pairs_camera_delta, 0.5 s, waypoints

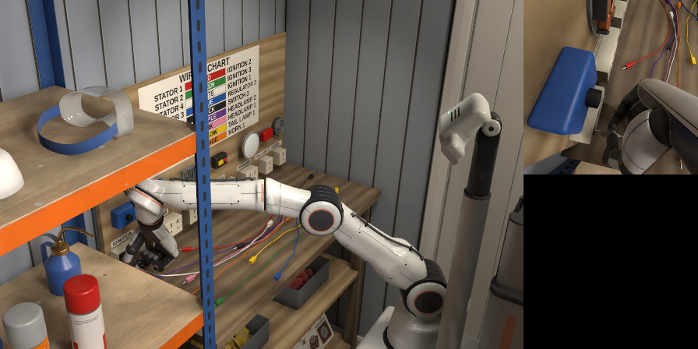R -349 252 1644, -56 77 30, 59 12 80, 0, tips 19 53 154, 26 79 157, 9 64 89, -15 61 79, -31 59 72. Base. Camera 1011, 1 -89 -45

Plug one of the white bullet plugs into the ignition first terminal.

position x=-4 y=-1 z=+2 rotation rx=+0.0 ry=+0.0 rz=+0.0 thumb thumb_x=+6 thumb_y=+20 thumb_z=-10 index index_x=+5 index_y=-21 index_z=-15 middle middle_x=+0 middle_y=-1 middle_z=+0 ring ring_x=+0 ring_y=+0 ring_z=-1 little little_x=+1 little_y=+0 little_z=+1 | base forward=+0 left=+0 turn_left=+0.0
